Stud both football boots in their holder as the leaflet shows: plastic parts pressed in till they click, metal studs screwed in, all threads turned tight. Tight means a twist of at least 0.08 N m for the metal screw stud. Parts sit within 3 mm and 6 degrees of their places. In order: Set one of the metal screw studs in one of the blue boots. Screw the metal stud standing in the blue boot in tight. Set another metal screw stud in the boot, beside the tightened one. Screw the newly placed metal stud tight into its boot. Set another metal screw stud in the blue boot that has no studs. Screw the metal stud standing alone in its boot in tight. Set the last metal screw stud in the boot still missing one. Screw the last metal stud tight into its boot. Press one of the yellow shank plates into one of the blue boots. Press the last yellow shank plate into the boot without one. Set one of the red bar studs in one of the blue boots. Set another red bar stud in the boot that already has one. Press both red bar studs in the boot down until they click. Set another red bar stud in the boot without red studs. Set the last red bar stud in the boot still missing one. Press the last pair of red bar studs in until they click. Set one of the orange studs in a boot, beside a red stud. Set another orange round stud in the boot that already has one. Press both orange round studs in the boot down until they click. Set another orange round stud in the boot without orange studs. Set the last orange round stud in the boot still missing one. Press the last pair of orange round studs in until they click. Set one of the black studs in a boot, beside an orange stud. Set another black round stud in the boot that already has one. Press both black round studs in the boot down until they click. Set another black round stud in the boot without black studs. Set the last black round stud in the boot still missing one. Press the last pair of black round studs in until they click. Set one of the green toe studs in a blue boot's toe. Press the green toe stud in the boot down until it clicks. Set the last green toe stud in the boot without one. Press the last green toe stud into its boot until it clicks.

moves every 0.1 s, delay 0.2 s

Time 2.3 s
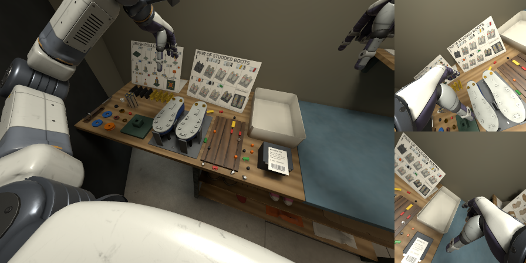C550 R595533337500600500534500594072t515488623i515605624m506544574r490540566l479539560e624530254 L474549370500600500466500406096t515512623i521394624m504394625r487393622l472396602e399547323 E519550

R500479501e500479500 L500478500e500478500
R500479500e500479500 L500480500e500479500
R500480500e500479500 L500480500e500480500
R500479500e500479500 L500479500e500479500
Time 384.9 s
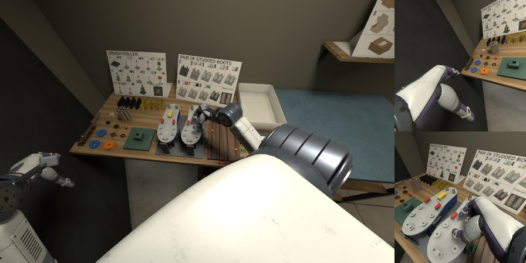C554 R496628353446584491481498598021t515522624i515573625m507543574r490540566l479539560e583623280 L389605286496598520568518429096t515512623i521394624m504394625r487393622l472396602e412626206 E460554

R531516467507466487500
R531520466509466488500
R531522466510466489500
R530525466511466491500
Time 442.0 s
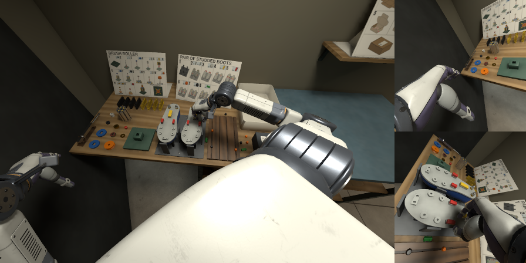C554 R505631362505600507415501552006t516532623i516562624m506543573r490540565l479539559e597592315 L389605286496598520568518429096t515512623i521394624m504394625r487393622l472396602e412626207 E460554

R535520507506540492500i499507502
R535524507505539491500
R534528507504539490500
R533532507503540489500
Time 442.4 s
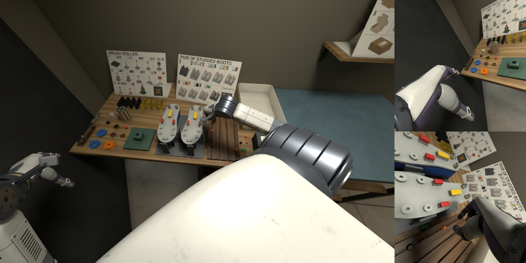C554 R519638365518598509453501588010t515529624i515565625m506543574r490540566l479539559e597601305 L389605286496598520568518429096t515512623i521394624m504394625r487393622l472396602e412626207 E460554

R527534506502535490500
R517533504500526492500
R509526501500516495500
R503513500
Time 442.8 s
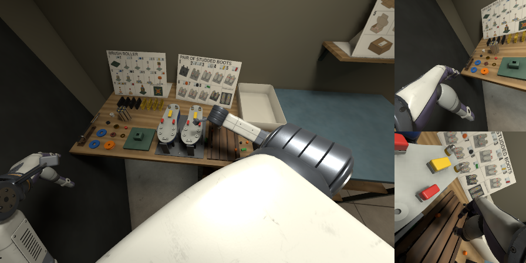C554 R532651367534594498504500600013t515527625i515566625m506543574r490540566l479539559e586614300 L389605286496598520568518429096t515512623i521394624m504394625r487393622l472396602e412626207 E460554

R501504500
hold
hold
R490501501
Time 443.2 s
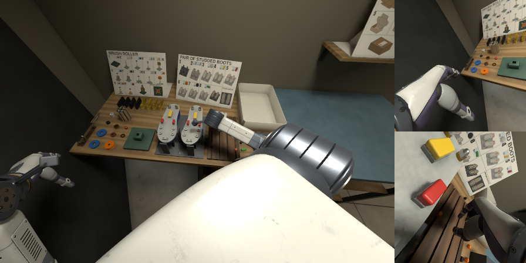C554 R533654367535594496510500599013t515527625i515566625m506543574r490540566l479539559e584616300 L389605286496598520568518429096t515512623i521394624m504394625r487393622l472396602e412626207 E460554

R480502502
R474505503500501501500
R475509503
R483514502500501501500
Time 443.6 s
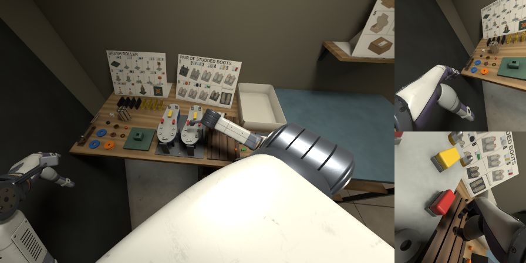C554 R528655367535594496510500600013t515527625i515566625m506543574r490540566l479539559e581617301 L389605286496598520568518429096t515512623i521394624m504394625r487393622l472396602e412626207 E460554

R491516501
R497514500
R499511500e501500500
R500507500
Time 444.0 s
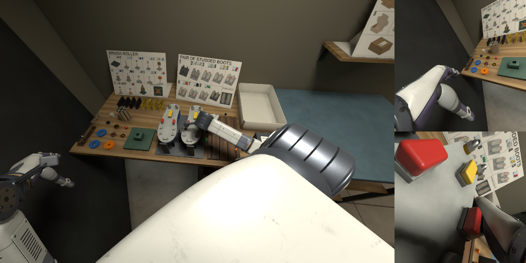C554 R522660368534594496511500599013t515527625i515566625m506543574r490540566l479539559e574621302 L389605286496598520568518429096t515512623i521394624m504394625r487393622l472396602e412626207 E460554

hold
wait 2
Rt500507500i500496500
hold
Rt500507500i500495500
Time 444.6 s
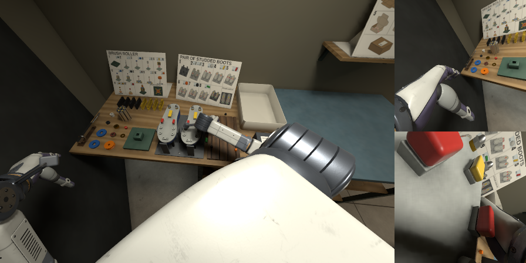C554 R522662368534594496511500599013t515527625i515566625m506543574r490540566l479539559e574621302 L389605286496598520568518429096t515512623i521394624m504394625r487393622l472396602e412626207 E460554

Rt500506500i500495500
Rt500505500i500495500
Rt500506500i500495500
Rt501504499i501497499
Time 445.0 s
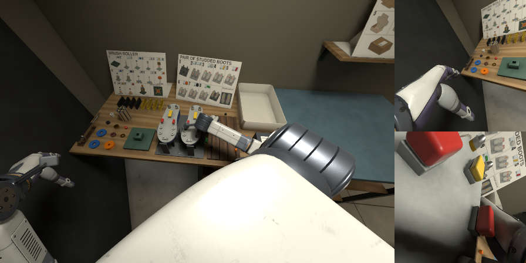C554 R522662368534594496511500599002t515535625i515561625m506543574r490540566l479539559e574621302 L389605286496598520568518429096t515512623i521394624m504394625r487393622l472396602e412626207 E460554

Rt501508497i501493497m500500498r500500498l500501498
Rt501510496i502490496m500500497r500500497l501500497
Rm500500497l501501497
Rt501511496i502489497m500500497r500500497l501501497
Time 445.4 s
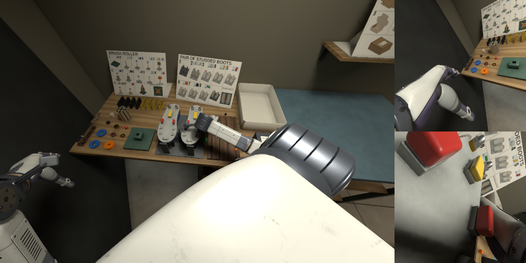C554 R522662368534594496511500599000t515537625i516560626m506543574r490540565l479539559e574621302 L389605286496598520568518429096t515512623i521394624m504394625r487393622l472396602e412626207 E460554

Rm500500497r500500497
Rm500500497l500500498
Rm500500497r500500497l500500498
R500497500
